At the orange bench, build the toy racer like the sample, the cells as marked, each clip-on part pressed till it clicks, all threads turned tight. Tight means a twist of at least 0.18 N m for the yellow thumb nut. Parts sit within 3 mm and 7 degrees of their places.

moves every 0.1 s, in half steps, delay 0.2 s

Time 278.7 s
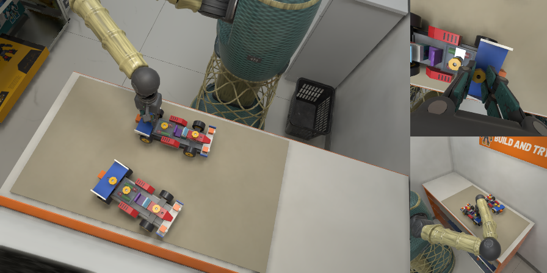C565 R475744375501600499404501528023e405668472

hold
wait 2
R502498501501542502500
R502500501501584502500
R502500501500598500500e503492497
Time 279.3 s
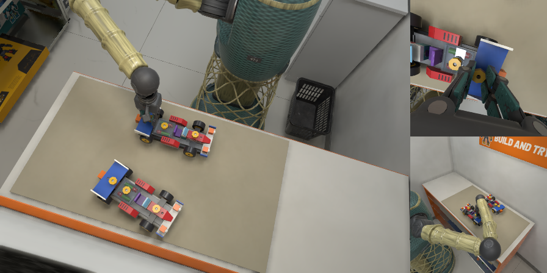C565 R475744375501600499404502528023e405669473

R502500499500598500500
R502500499502598499500
R502498499502600499500e501494498
R502498501501598498500
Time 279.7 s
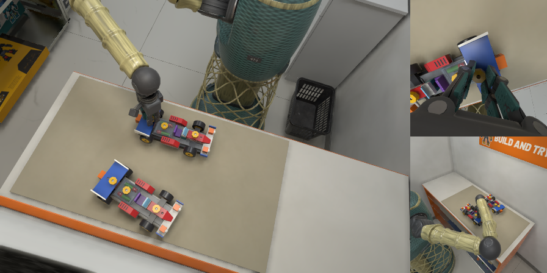C565 R475744375500600499452501588023e406666472

R502498501499598498500
R502498501499600498500
R502498501501598498500e502494499
R502498501499598498500
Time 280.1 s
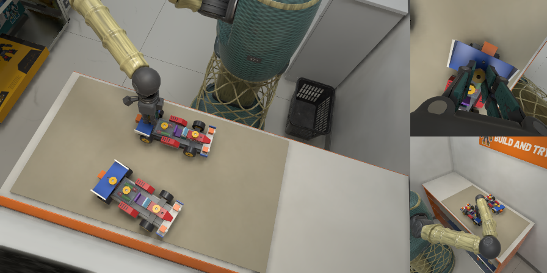C565 R475744375500600499516501599023e407664472

R502498501499600498500e502494499
R502498501499600498500
R502498501499600496500
R502498501499598496500e501496504
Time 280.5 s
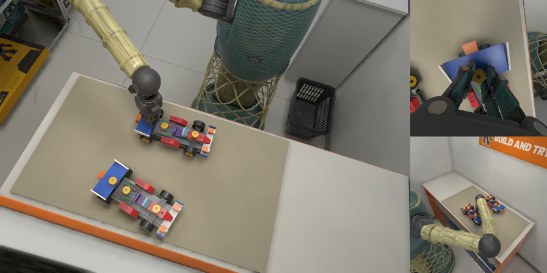C565 R475744374500600499585501552023e407662472

R502498501499598498500
R502498501501598496500e502494501
R502498501499600496500
R502498501499598496500e503494503
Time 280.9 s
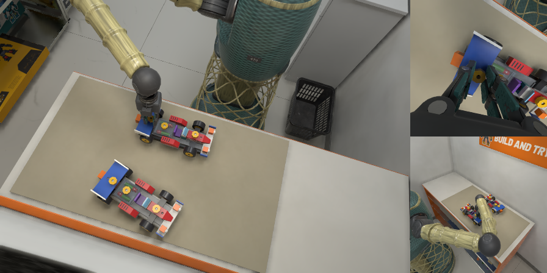C565 R475744374500600499598500480023e408660472

R502498501499598496500
R502498501499600496500e502494506
R502498501499600496500
R502498501499598496500e503494503
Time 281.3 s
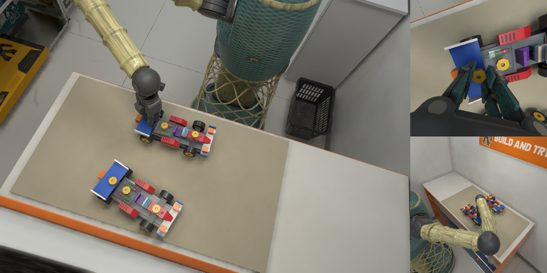C565 R475744374500600499565499424023e409657472

R502498501499598498500
R502498501498598499500e503492503
R502498501498598499500
R502498501498572499500
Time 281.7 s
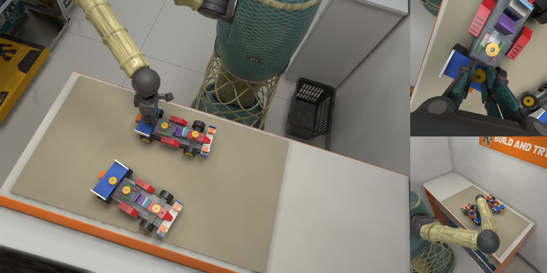C565 R474744375500600499485499401023e410654471

R502498501498534499500
hold
hold
R502498501500498500511
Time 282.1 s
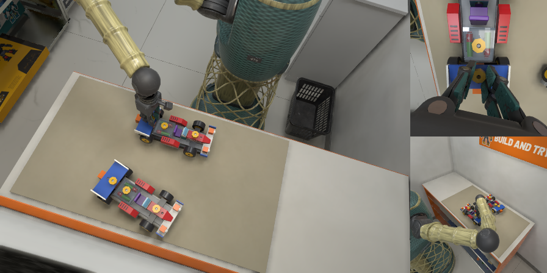C565 R474744375500600499445499416023e411652471

hold
R502498499
hold
R502500499500490500500e495510503
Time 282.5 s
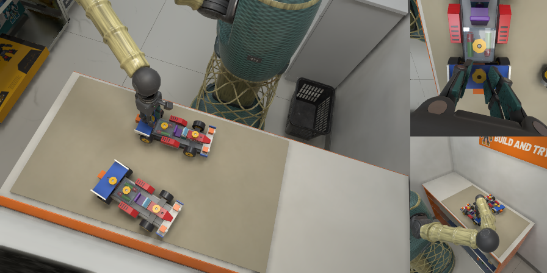C565 R475744375500600499446499416034e411652471

R502500499500454500500e491518505
R500500500500418500500
R500500500500402500500e494514502
R502498499499400502500
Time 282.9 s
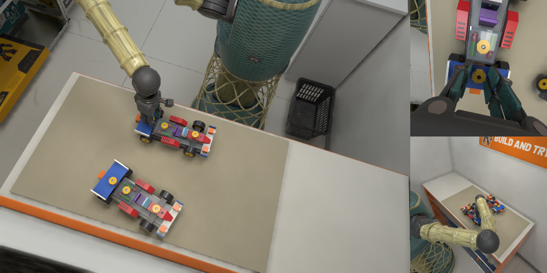C565 R475744375501600499468499405034e410654472

R502500499499400502500e494516502
R502500499501400502500
R500500500501400502500e496516499
R500498500501400502500
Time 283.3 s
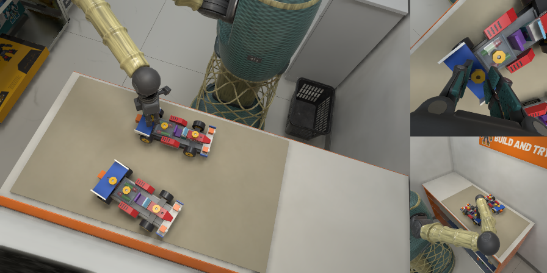C565 R475744375501600499543498410034e409657472

R501500502500400500500e496514501
R502500499501402502500
R502500499501400502500e497512497
R502498499501398502500
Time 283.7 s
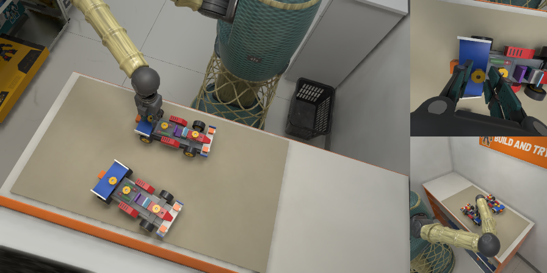C565 R475744375501600499593499464034e408660472

R500500500501400502500e496514499
R500500500501400502500
R502500499500400500500
R502500501500400500500e498510501
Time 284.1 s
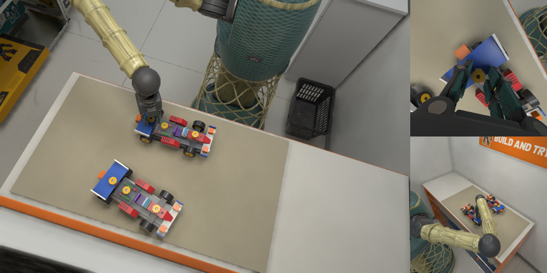C565 R475744375500600499592500540034e407662472

R501498502501400502500
R500498500501400502500e496512501
R501498498498400501500
R502500499500400500500
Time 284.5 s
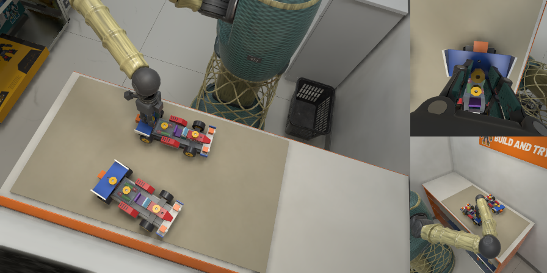C565 R475744375500600500538500592034e407664472

R502500501501400502500e498508499
R502500499501400502500
R500500500501400502500
R500498500499402502500e497510503
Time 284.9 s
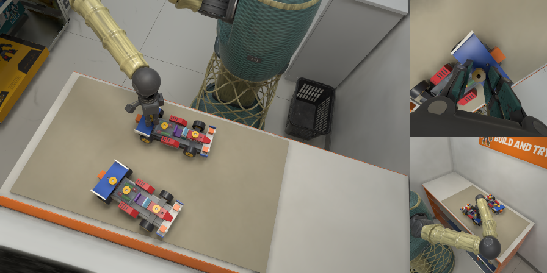C565 R475744375500600499473501596034e406666472

R502498501498400501500
R502500499500400500500
R500500500501400502500e499508498
R502500499501400502500
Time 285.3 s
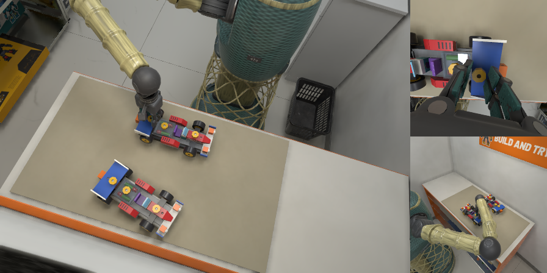C565 R475744375500600498409501541034e406668472

R502500499501424502466
R500498500500462500500
hold
hold
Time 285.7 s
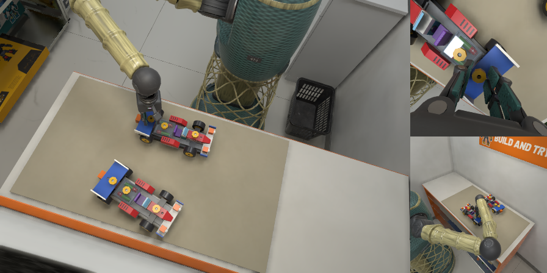C565 R475744375500600499402500480026e406668472

R502498499500524500500e499504498
R502498499500564500500
R502498499499592498500
R502498499499602498500e502494499
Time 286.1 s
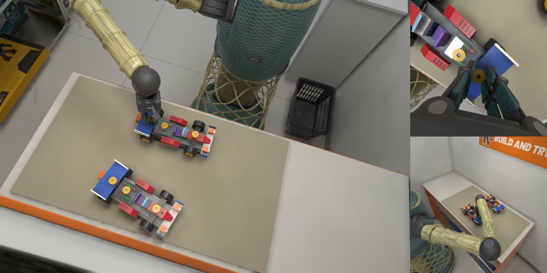C565 R475744375500600499400500492023e405669472

R502498499499600498500
R502498499499598498500
R502498499499602498500e499496504
R502498499499600498500
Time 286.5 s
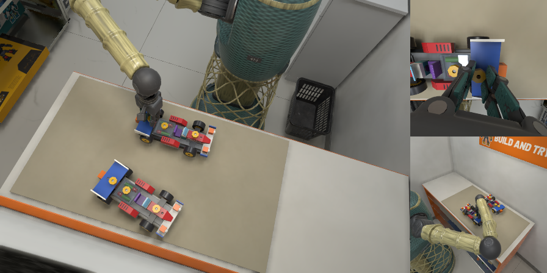C565 R475744375500600499422500563023e406667472

R502498499497600497500
R502498501497600497500e500496508
R502498501498600499500
R502498501499600498500e501498502
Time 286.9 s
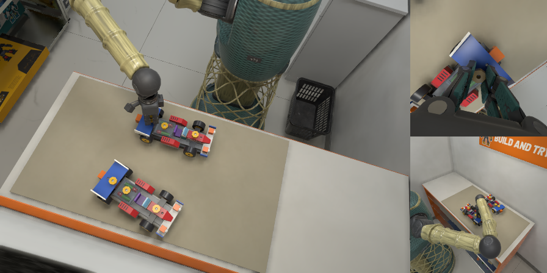C565 R475744375500600500479500598023e407665472

R502498499499600498500
R502498499498600499500
R502498501498602499500e501498504
R502498501499602498500
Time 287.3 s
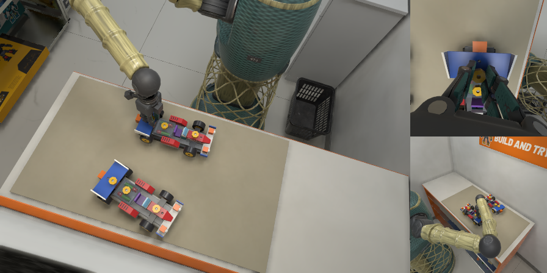C565 R475744375500600500560500580023e407663471

R502498501499600498500
R502498501499600498500e503492503
R502498501499600498500
R502498501499598498500e501494504
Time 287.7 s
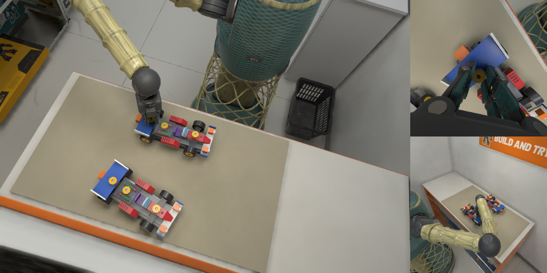C565 R475744375500600500599500515023e408661472

R502498501499600498500
R502498501497602497500e502494506
R502498501497600497500
R502498501499600496500e503494503
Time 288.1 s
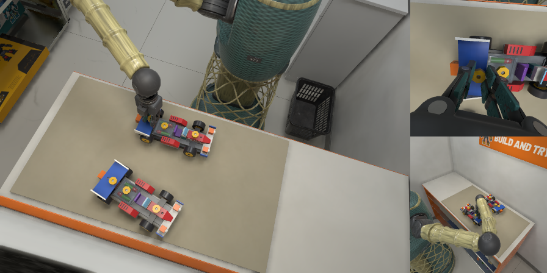C565 R475744375500600500582500443023e409659471

R502498499499600498500
R502498499499602498500e501492504
R502498499499602496500
R502498501497600497500e503490505
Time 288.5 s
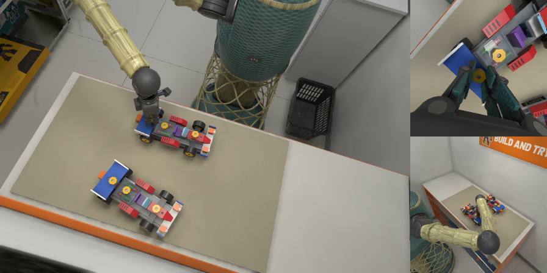C565 R475744375500600499519499402023e410656471

R502498501498596499500
R502498499500562500500e501494502
hold
hold
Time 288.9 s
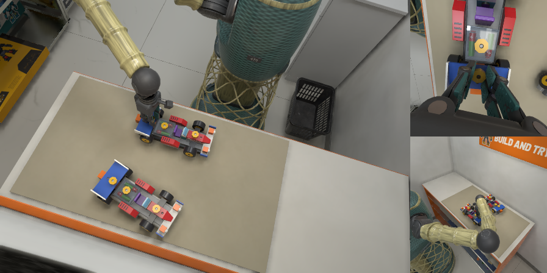C565 R475744375500600499449499414023e411653471

hold
R502498499500500500500
R502498499500500500511
hold
hold
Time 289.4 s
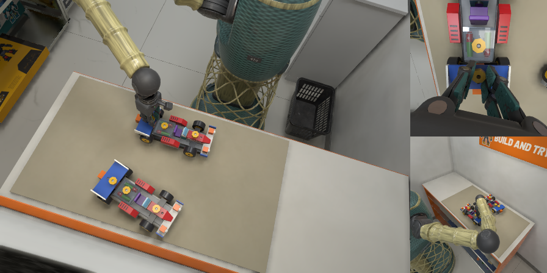C565 R475744375500600499446499416023e410653471

hold
R501500502500496500500
R502500501500462500500
R502500499500422500500
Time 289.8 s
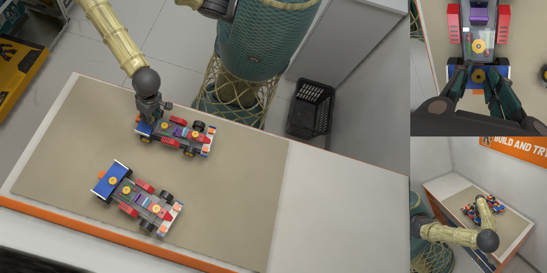C565 R475744374500600499446499416034e410653471

R502500499500404500500e493518504
R500498500499400502500
R500498500499400502500e494516502
R502498499501400502500
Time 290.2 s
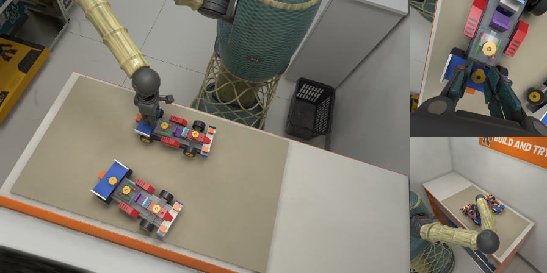C565 R475744375501600499492499400034e410655472

R502500499501400502500e494516500
R500500500501400502500
R501500502500400500500e496514501
R502500499501400502500
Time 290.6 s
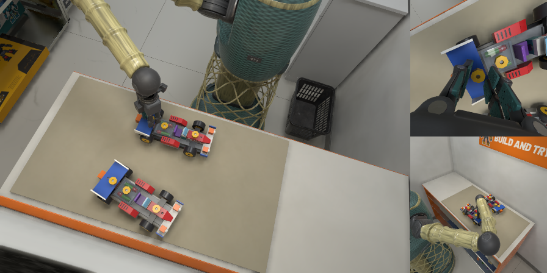C565 R475744374501600499563499423034e409658472

R502500499501400502500e496514499
R502498499501400502500
R500500500501400502500
R500498500501400502500e496510501
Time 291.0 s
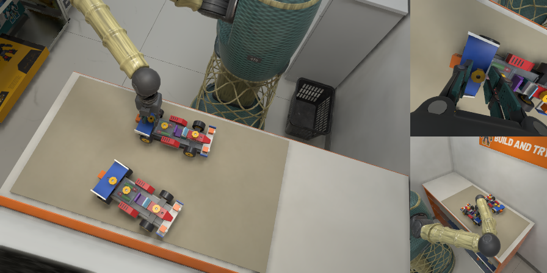C565 R475744375501600499598499479034e408661472

R502498499500400500500
R502500499500400500500
R501500502501400502500e496510501
R502500501501400502500
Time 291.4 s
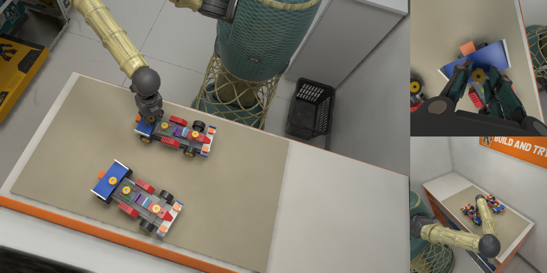C565 R475744374501600499579500561034e407663472

R502500499501400502500
R502500499499400502500e496512501
R502500499500400500500
R500500500500400500500
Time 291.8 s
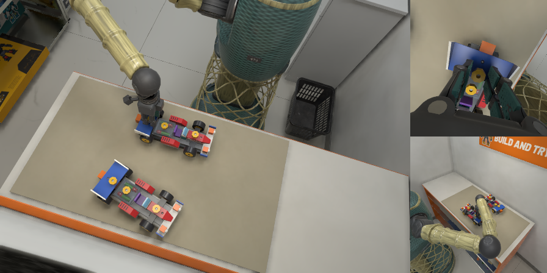C565 R475744375500600500514500599034e407664472

R500498500501400502500e497510503
R502498501501400502500
R502500499500402500500
R500500500500400500500
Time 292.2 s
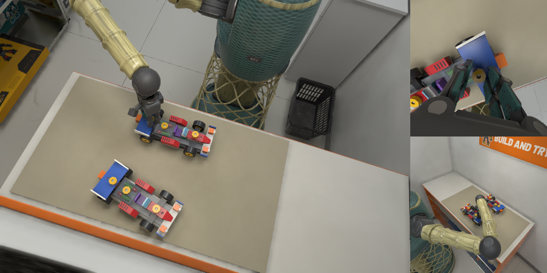C565 R475744375500600499441501581034e406667472

R500500500499398502500e497510503
R502498499499400502500
R502500499501418502466
R502498499500456500500
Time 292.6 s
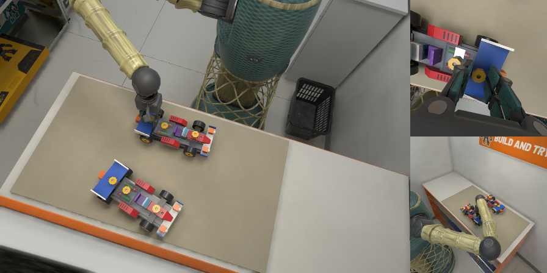C565 R475744375500600499401500517034e406668472

R500498500500488500500
R502498499500498500500
R502498499500516500500e498506501
R502498499500556500500
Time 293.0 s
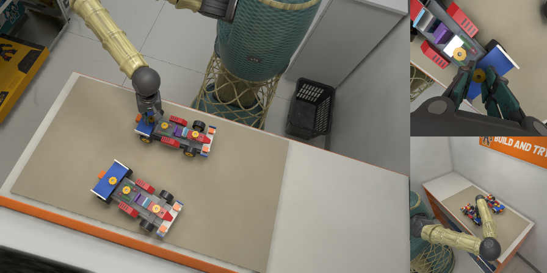C565 R475744375500600498402500479023e405669472

R502498499499588498500
R502498499499600498500e502492499
R502498499499602498500
R502498499499600498500e500498500
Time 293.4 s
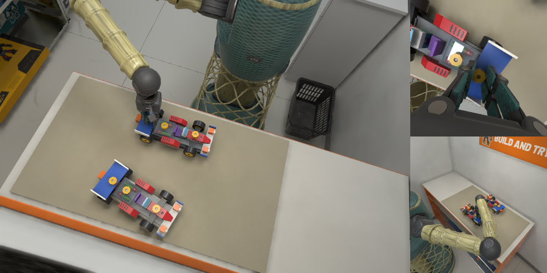C565 R475744375500600499401500516023e406668472

R502498499499600496500
R502498499499600496500
R502498499498600499500
R502498499498600499500e501498504
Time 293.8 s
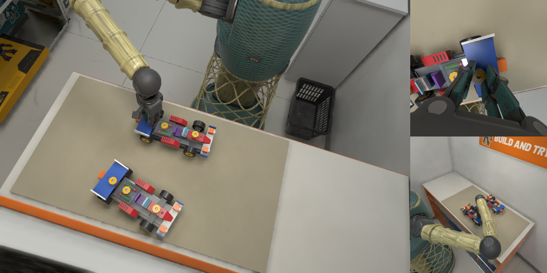C565 R475744375500600500440500580023e406667471

R502498499498600499500
R502498501498600499500
R502498501498600499500e501496504
R502498499499600498500
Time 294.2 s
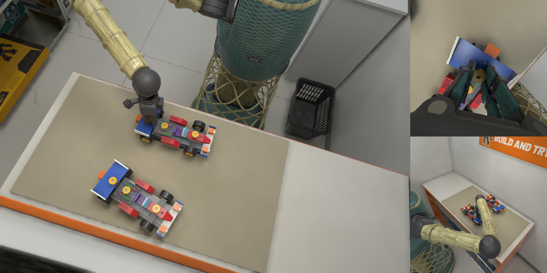C565 R475744375500600500504500600023e407665471

R502498499499600498500
R502498499498600499500e501496504
R502498501498600499500
R502498501498600499500
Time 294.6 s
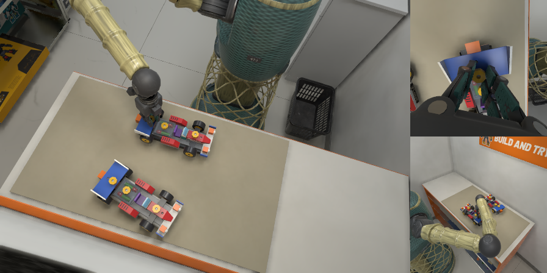C565 R475745375500600500572500570023e407662471

R502498499499600498500e501496502
R502498499499600498500
R502498499499600498500
R502498499499600496500e502494506
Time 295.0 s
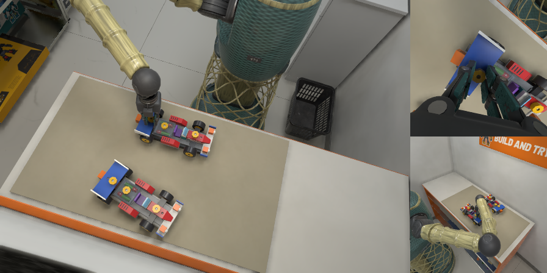C565 R475745375500600500600500490023e408661471

R502498499497600497500
R502498501498600499500e502494506
R502498499498602499500
R502498499497600497500e502492506
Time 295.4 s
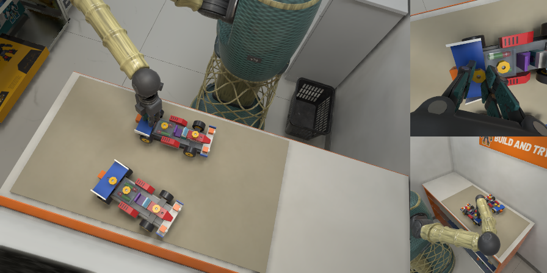C565 R475745375500600500565499424023e409658471

R502498499497600497500
R502498499498598499500e503492503
R502498499498598499500
R502498499498570499500
